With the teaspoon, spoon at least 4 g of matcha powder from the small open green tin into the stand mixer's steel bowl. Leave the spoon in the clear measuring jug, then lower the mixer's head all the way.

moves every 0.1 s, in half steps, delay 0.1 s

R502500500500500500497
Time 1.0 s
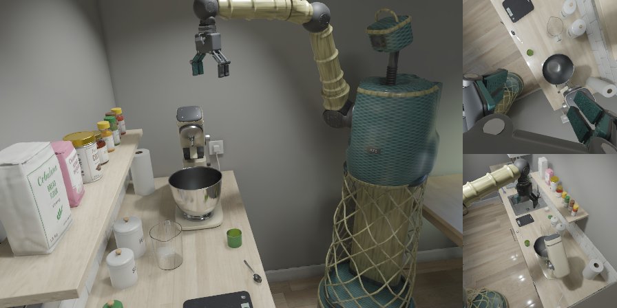C522 R477548564501600500421500561112e584503618

R505514492502506498500
R511538481504516496494
R518562469505526492500
R521576460505532490496
R523584458507534489500
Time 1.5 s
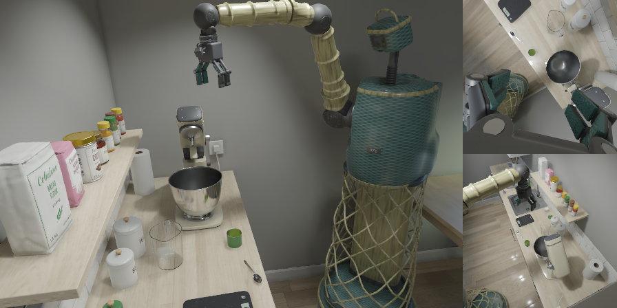C522 R480557560505600503430502572104e584505614

R521586460507536487496
R521586458505536488500e494532446
R521586456505536488495
R523586456505536488500
R523586456505536488495
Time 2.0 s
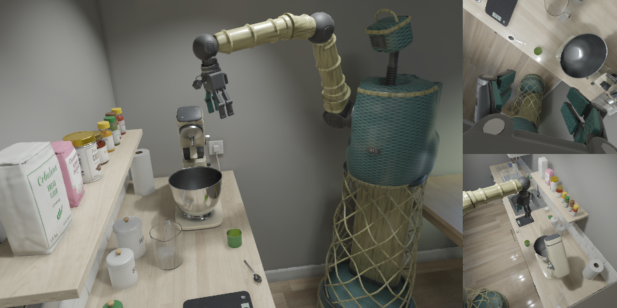C522 R485581549518598505458503591093e583512600

R521586458503536488500
R519586459503536486495
R517588459503536486500e483538459
R517588459501536488494e485538461
R519586457499536488500e486536467
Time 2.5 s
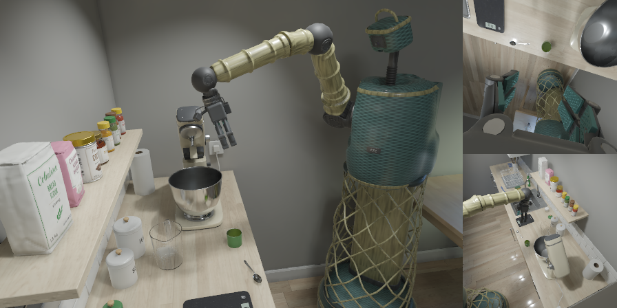C522 R490604537531595501491502600080e579522589

R519584459499536486494
R517586461499536486500
R515588461497536486495
R515586461495538486500
R515586463493538488495e483528481
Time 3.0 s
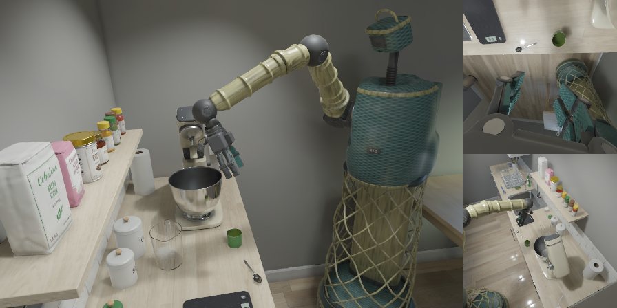C522 R495628526541591488525502597067e574531582

R517584463491536489500e487528481
R517586463491536489495
R515586463491536489500
R513588465491536489496
R513586465491536489500e481530487
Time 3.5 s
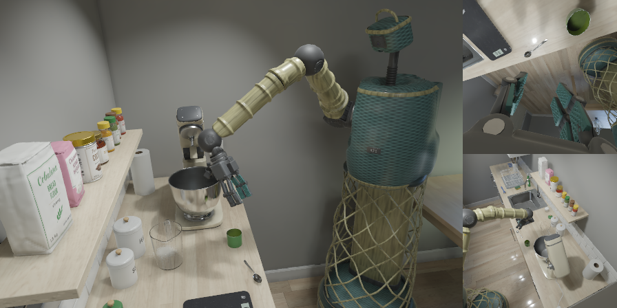C522 R499652516543584468557503582054e569539577

R515586465491536491496e483530485
R515586463489536491500e481528489
R516586467489538491494e475530494
R516588469489536491500e474532496
R514588467487536491500e472536496
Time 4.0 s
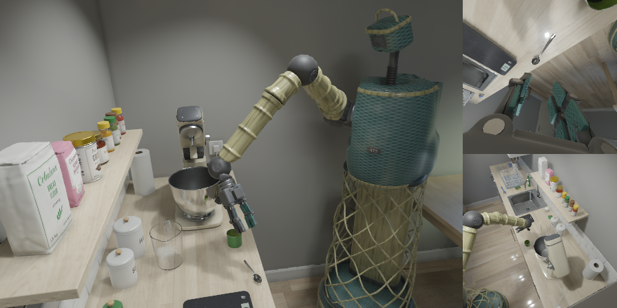C522 R503675507537577447581501559042e563548574

R512590471489532493500e469542494
R511592479492526497500e467546492
R507580487496518498500e471544492
R502562494498510500500e477540494
R500538498e486526497
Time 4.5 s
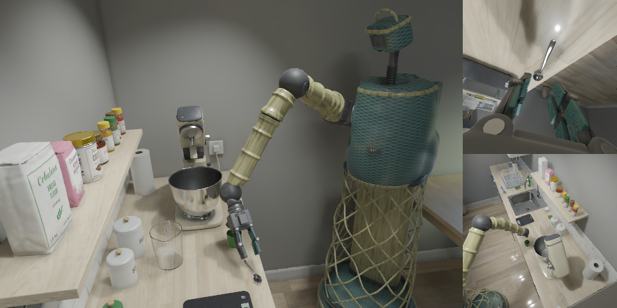C522 R505700501527571435593500537042e554562572

Re494512498
R502500500
hold
hold
hold
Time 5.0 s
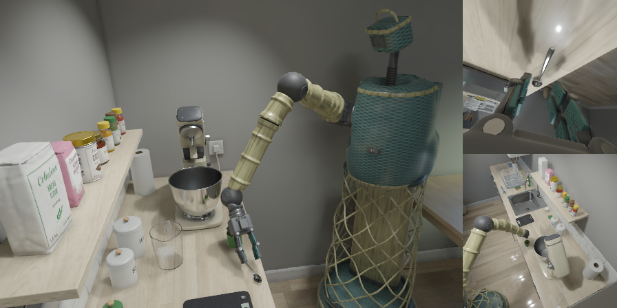C522 R506702501526571435593500537042e554563571

R500508496500500498486
R502518494498500498477
R501526492
R501526492500500500490
R501520492
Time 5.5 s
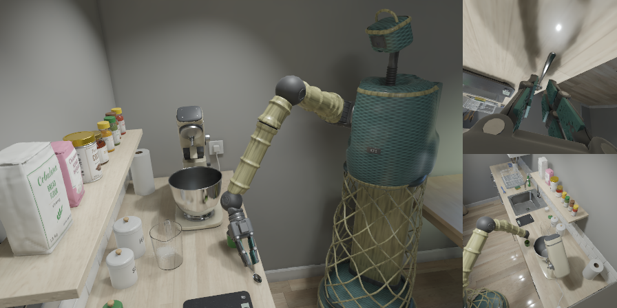C522 R506706500527570434593500537017e552566571

R502512494
Re504506494
hold
hold
R502500500500500500483
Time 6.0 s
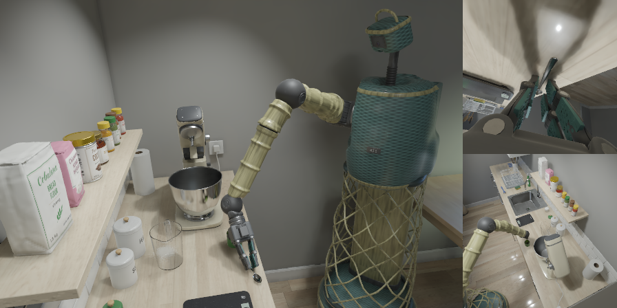C522 R506708499527571434593500537016e552569570

hold
hold
hold
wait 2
R499470510508502503500
R495440520519504507500
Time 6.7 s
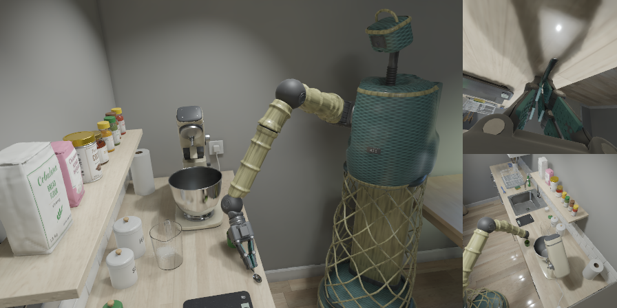C522 R506708499527571435593499537006e553567570

R494418531527504510500e583428480
R493416541533506512500e598436471
R488426549537508513500e600448469
R482440557537508511500
R480450560537508511500e567470485
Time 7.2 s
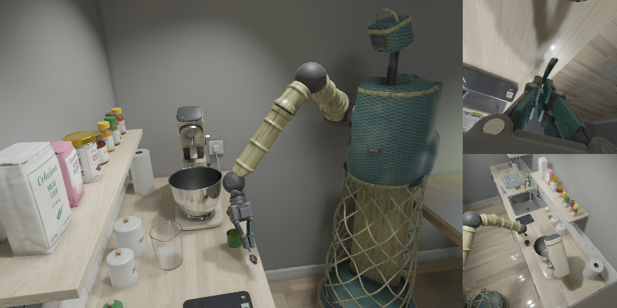C522 R503689509516588455595499532006e576551564

R482454559537508509500e548468499
R482460559537510509500e536472501
R480462560537510509500e530480500
R480468560537508509500e528488498
R480472558537508509500e522494494
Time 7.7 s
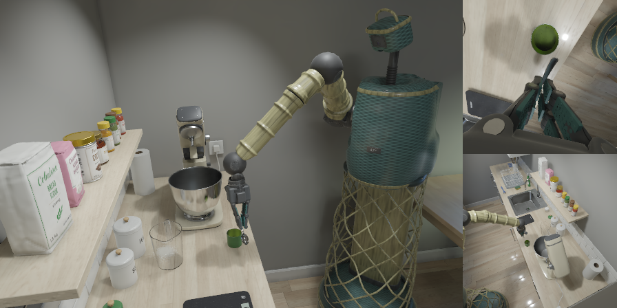C522 R499679524506598481597498524006e584546564

R478476558539510509500e516500493
R478482558539510509500e509508491
R478496556537510507500e507522483
R481508547535508508500e502534476
R488524529529506506500e493534480
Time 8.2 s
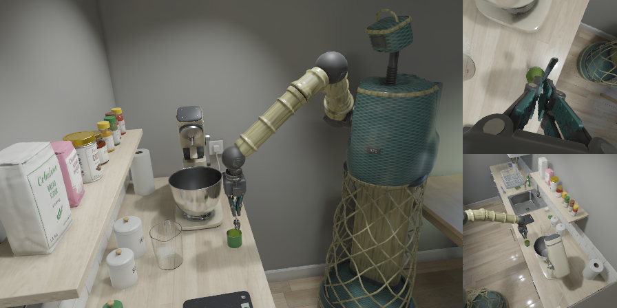C522 R493674539499599514599499516006e587546562

R495530510518504505500e485528487
R498522500510502501500e488516495
hold
R502500500500500500500
R502498500
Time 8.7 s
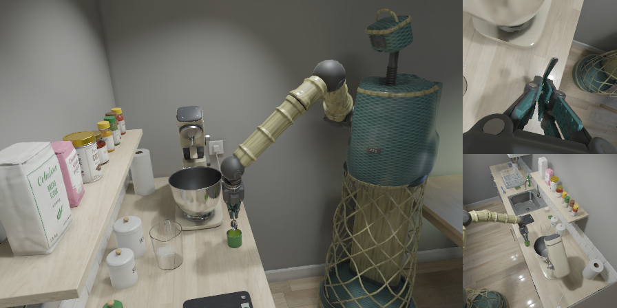C522 R491679543497596529599499513006e585552560

R500500500502500500500
R498510498512504499500e491522491
R498524494522508498500e483542483
R501538490530506500500e480560475
R507546487530502502500e486566471
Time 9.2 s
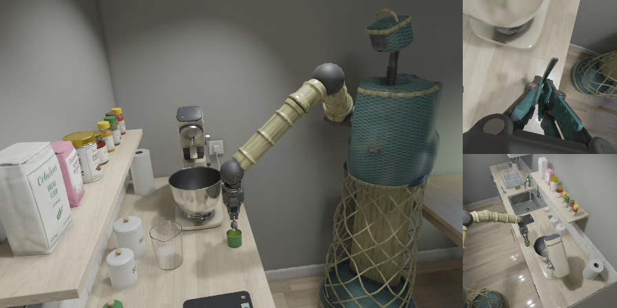C522 R491682542499592539600498509006e581560556

R509548489526500504500e486558477
R508542493518500505500e481542489
R504532500504500502500e482516501
R502520506490500499500
R503508510478500498500
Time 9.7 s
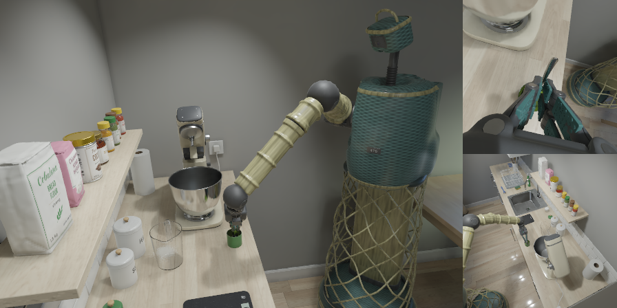C522 R492693540497585553600498508006e577568554

R505504514468500496500
R503504514462500495500
R501506510462500495500
R498506502466500494500
R496504498470500496500
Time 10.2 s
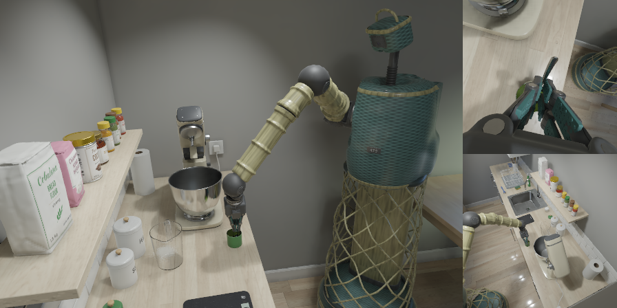C522 R493695543500597525600497509006e568552568

R496504494474500496500
R494504494476500496500
R494500500478500496500
R494494506480500497500
R499488512480500497500e466472557
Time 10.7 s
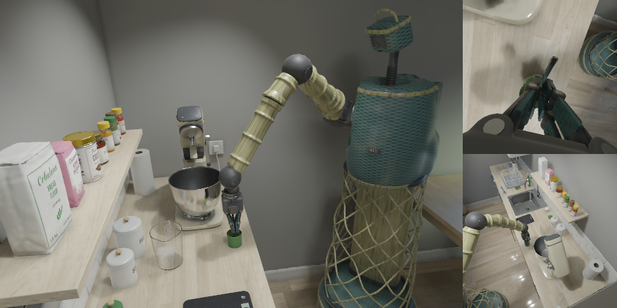C522 R491696542504600503599496510006e556546582

R499480516478500498500
R495474518476500498500
R494468523476500496500
R494460525480500495500
R496446522484500497500
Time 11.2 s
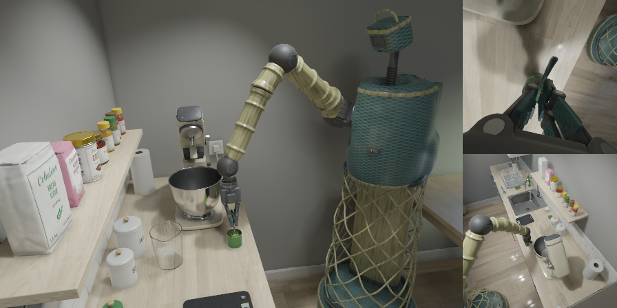C522 R490690547506598482599496511006e545536604

R493426521488504499500
R492410525492510499500
R483406537496520500500
R478410550500530500500
R474412554502534500500
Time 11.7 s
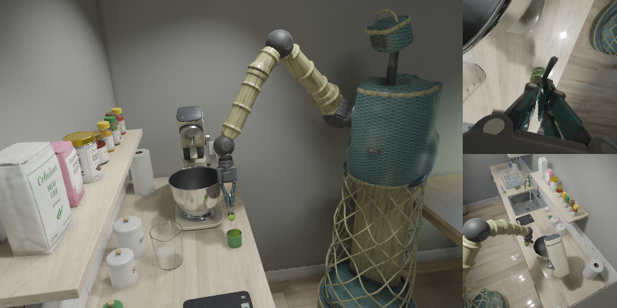C522 R487669555504596473600496500006e551522619

R472412552502536500500
R474412552500536498500e552454520
R472414550502536498500e551460514
R468426550506536498500
R465442545510536495500
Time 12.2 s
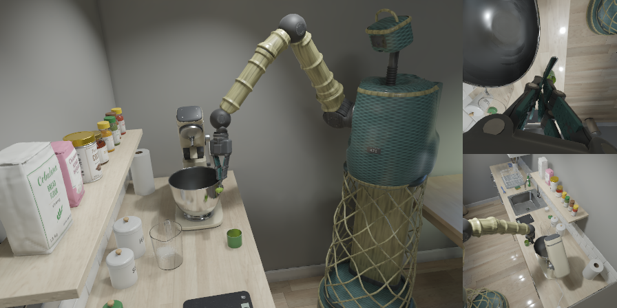C522 R479646570496596474594495467006e565510623

R463464537514536493500
R460482533519534491500
R458498529521530486500
R458508525521528486500
R464512523519524489500
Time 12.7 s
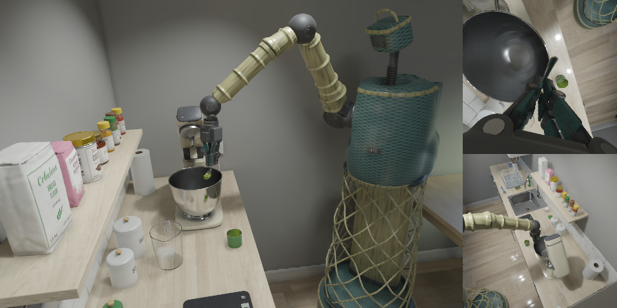C522 R469639579499599489579494439006e567517607

R473510516515518491500
R486504507508510495500
hold
R502498502
hold
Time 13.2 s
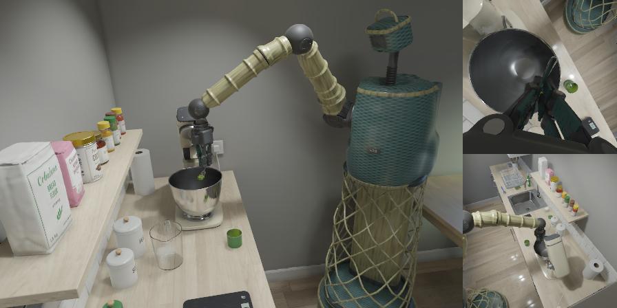C522 R464641582504600498572495430006e564522602

hold
hold
hold
hold
hold
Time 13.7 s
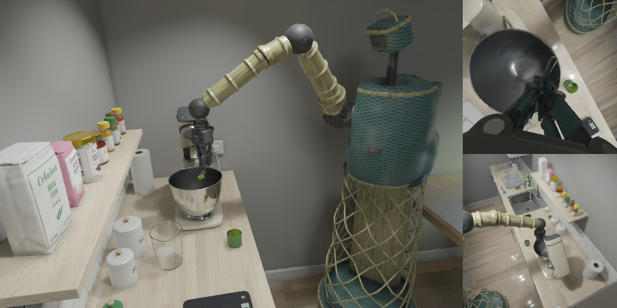C522 R464641582504600497572495431006e564522602

hold
hold
hold
hold
R496502494510502493500
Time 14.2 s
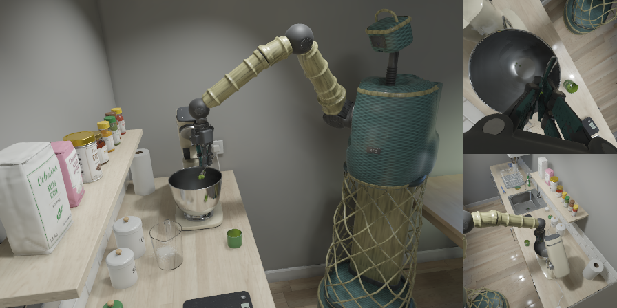C522 R464641582504600497572495431006e564522602

R491506489517502485500
R487512481522500478500
R484514479526500476500
R485514481528500476500
R485514481528500476500
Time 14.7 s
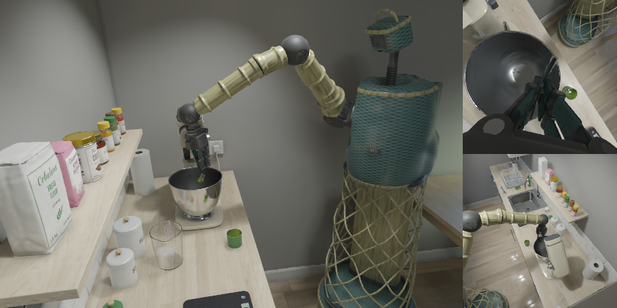C522 R461643579520597516571497429006e555538590

R485514481526500476500
R485512481524502476500
R487510483522502478500
R487506485521500480500
R491500487519500483500
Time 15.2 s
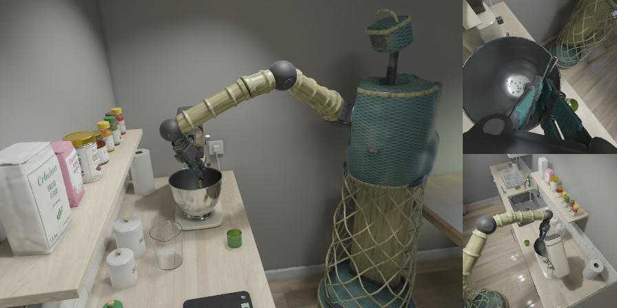C522 R457646574538586535570498428006e545556585

R493490488515500485500
R500470494506500494500
R514450493498500502500
R542444475491500509500
R569458453487500513500
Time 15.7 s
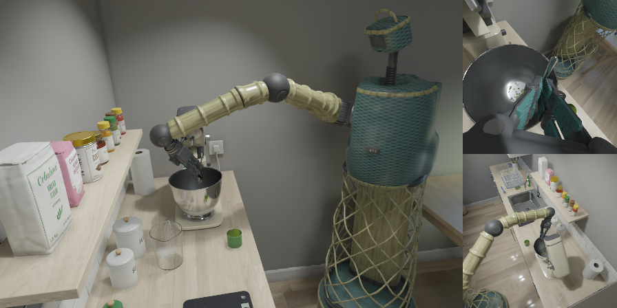C522 R455641572545578543570499428006e540563584

R582486438485500515500
R581514434485500515500e582438474
R572544443485500513500
R565564451487500511500
R559578454489500509500
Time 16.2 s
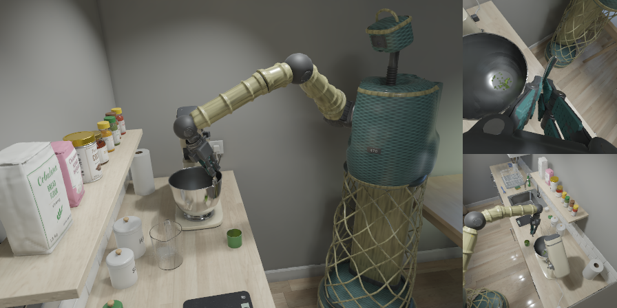C522 R475640557535588532570498429006e561546577

R557582454489500509500
R553584458489500511500
R551584460489500511500
R542584471491500509500
R531584480492500507500
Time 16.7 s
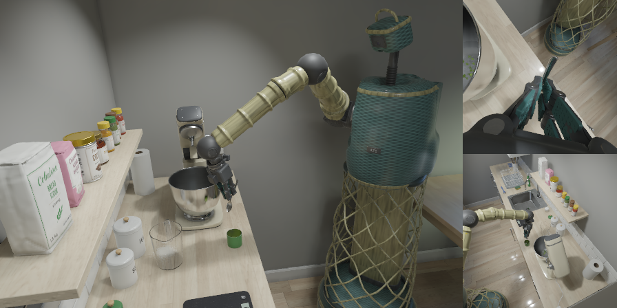C522 R490663545526594523570498429006e572547569

R515570489494500504500
R506552496496500502500
R502526500
R502506500
hold
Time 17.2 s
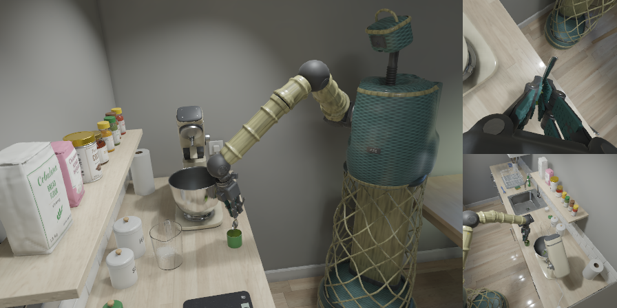C522 R494679543523595519570497429006e572552565

R502498500
R500502500502500500500
R496512494512498493500
R493522486521494484500
R489538487524496478500
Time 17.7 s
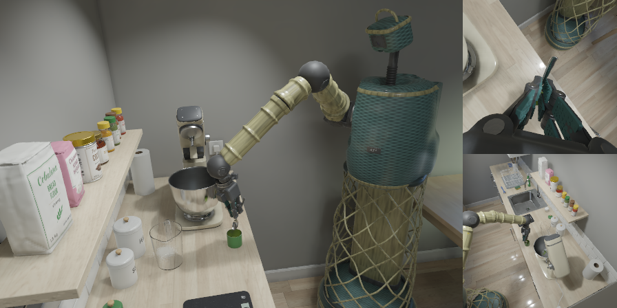C522 R494680542524594522571498429006e571555564

R485548491522498478500
R486550499519500483500
R492544501513500487500
R498532502504500496500
R502520504494500506500
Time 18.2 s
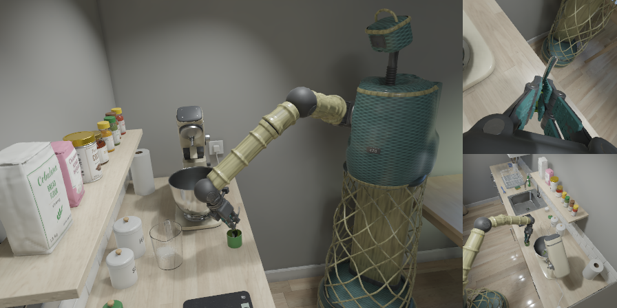C522 R490692540540583540572499431006e559578560

R505508510483500515500
R507502512476500522500
R507502512472500526500
R507504508472500526500
R504504502476500524500
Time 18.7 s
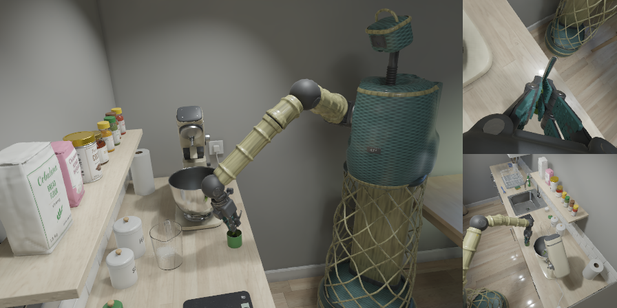C522 R491695542527593525572498431006e565567562

R502506498480500522500
R502506494481500519500
R503504492481500515500
R506500496483500513500
R506494502485500513500
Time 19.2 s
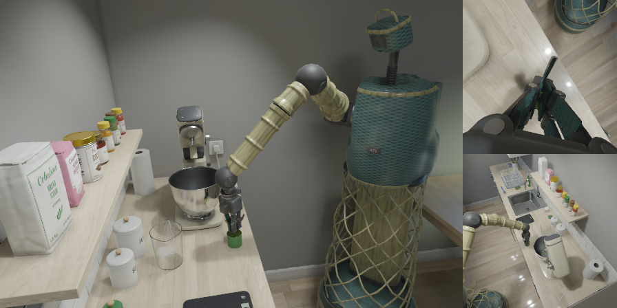C522 R492696541507600505572498431006e570553566

R509488507485500515500
R513480509483500515500
R517474513483500515500
R517468515481500515500
R517458515485500513500
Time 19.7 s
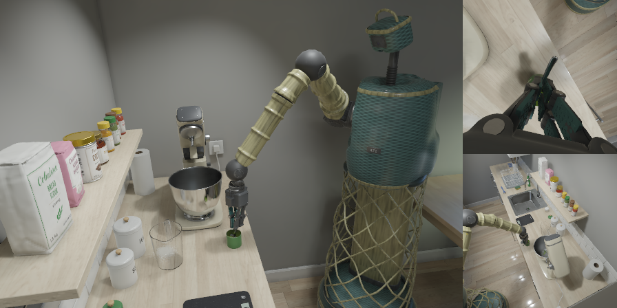C522 R495693543495599491573498431006e570542574

R517446515489500511500
R511432515492498507500
R499420518494496504500
R482416531498492502500e514448555
R467420546500488500500e504452560
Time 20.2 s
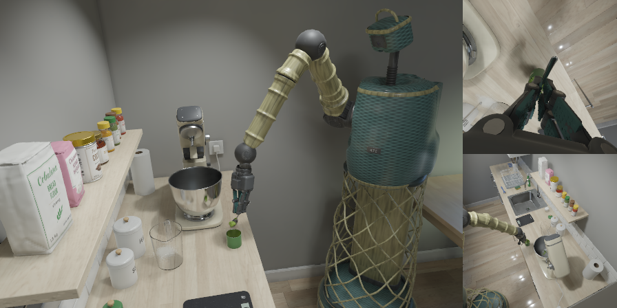C522 R498677548486597481574498433006e573525589

R460422553500484500500
R458424553500484500500
R460424551500484500500
R458422553502484500500
R454424553504484500500
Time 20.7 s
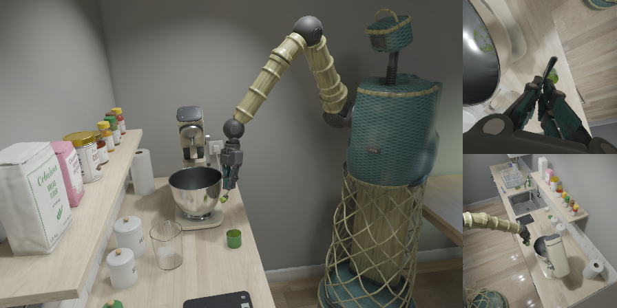C522 R487654562489597478583497445006e573512608

R450432554506484498500
R442448556512482495500
R434464557518480493500
R432486551523480490500
R433502543527482490500e450544472
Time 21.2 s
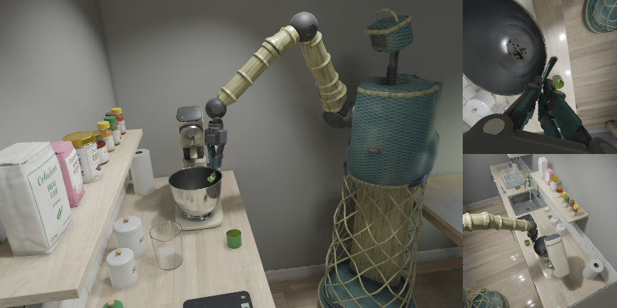C522 R471640577496599486591498459006e567514612

R446510532525486492500e456544469
R462510523518490495500e468536474
R481506513510494497500
hold
hold
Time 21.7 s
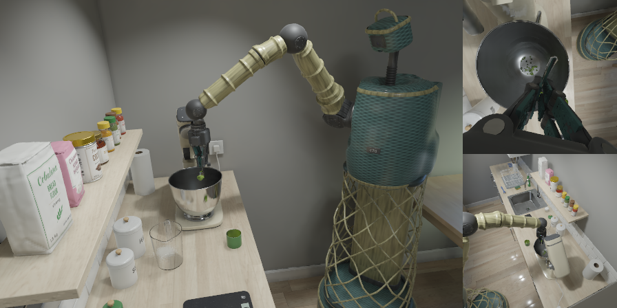C522 R460642584503600503595498469006e559522607

hold
hold
hold
R502498498
hold
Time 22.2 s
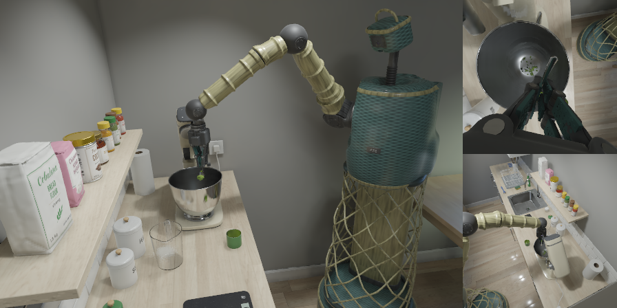C522 R460642584503600503595498469006e560522607

R502498498
hold
hold
R499502492510500497500
R499504484522500494500
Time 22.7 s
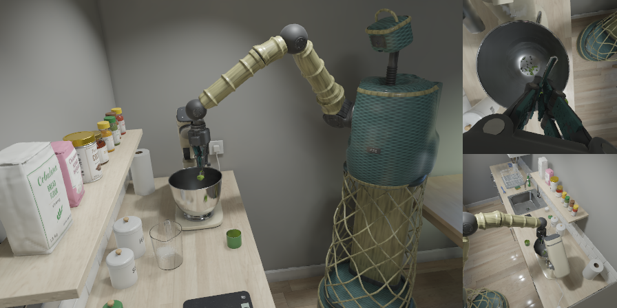C522 R460641584503600503595498468006e560522607

R496508476531500492500
R494510472535502489500
R494512474537502487500
R494512474535500487500
R494512474533500490500
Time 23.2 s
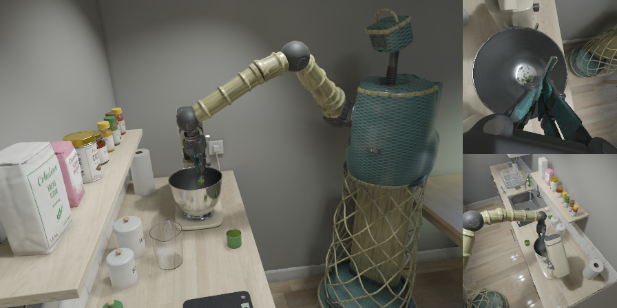C522 R458644577514593535595498467006e557541585

R494510476533500490500
R496508478531500492500
R495504480527500492500
R495496484522500492500
R497486488516500495500
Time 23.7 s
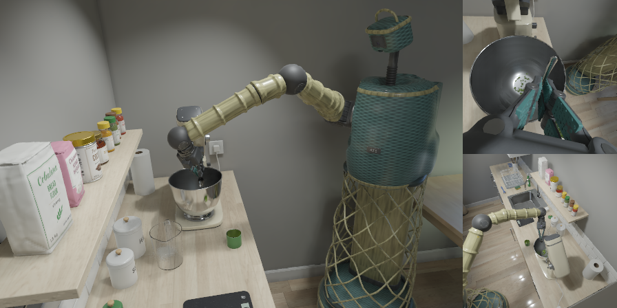C522 R457645571521579558594499467006e553559575

R497466492506496498500
R497448492496488500500
R493452484490478501500
R488472473488468501500
R483488465488464501500
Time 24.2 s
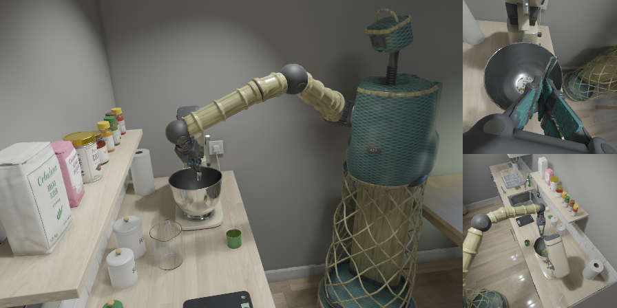C522 R455636567512581558598498482006e555555575

R481494463488464501500
R479494465488464501500
R481494463488464501500
R479496461488464499500
R479498457490462499500e497486514
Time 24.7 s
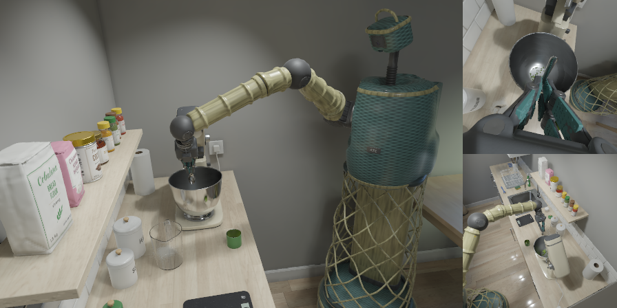C522 R449635557495586550599497516006e557551576

R477504456490462499500e491490515
R475506454490464497500e489498511
R474510448490464495500
R472516442490464495500
R471520438490464495500
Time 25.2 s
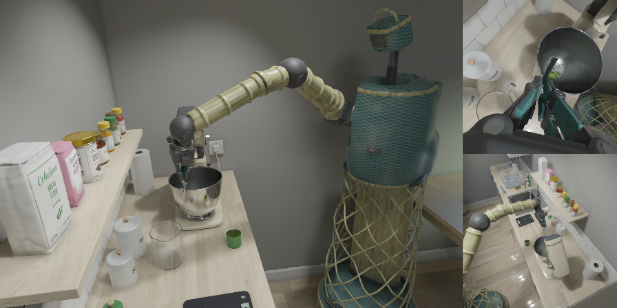C522 R442637544483591538588496548006e553552579

R469520438490464495500
R469522438490462495500
R469522436489462493500
R471522434491464493500
R469526434491464493500
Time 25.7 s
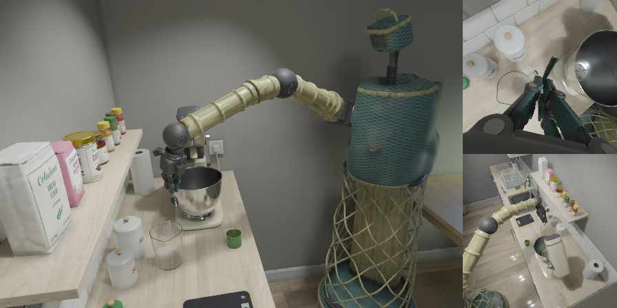C522 R434643527478595524566496575006e543564580

R471540436489466493500
R476552446487470491500
R487556465489482491500
R495548486493492492500
R502528496
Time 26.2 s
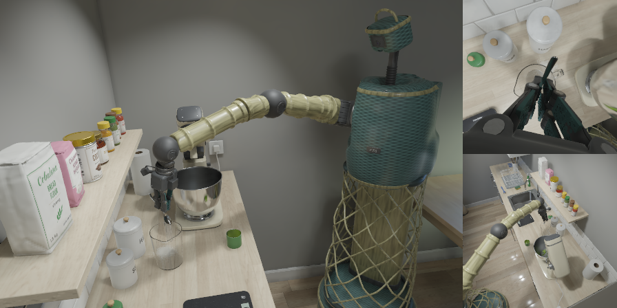C522 R428654515482598512549498587006e535580580

hold
hold
R502498500
R502504500
R504524498498498500500
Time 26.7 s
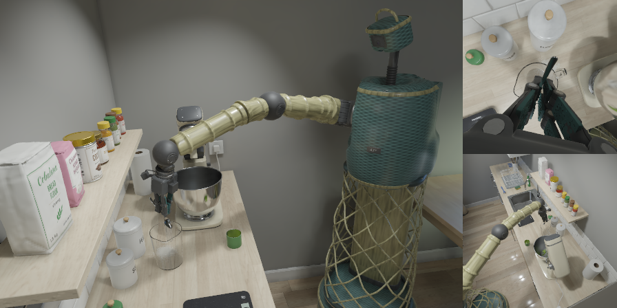C522 R429657515482598511548499588006e534582580

R508546495496496500500
R510566495496496498500
R510578495496496498500
R506588498
R504588498498500498500
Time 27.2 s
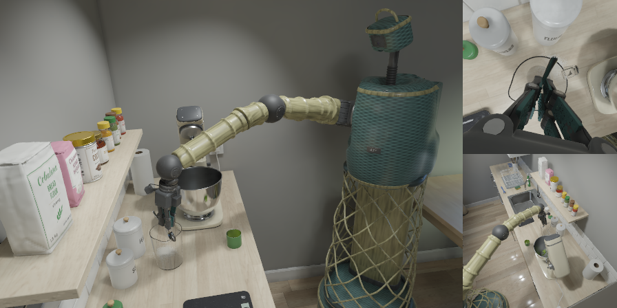C522 R430673514483598508545501589006e534585580

R504580498498500498500
R502568500
R502554502498500498500
R502540500
R500528500
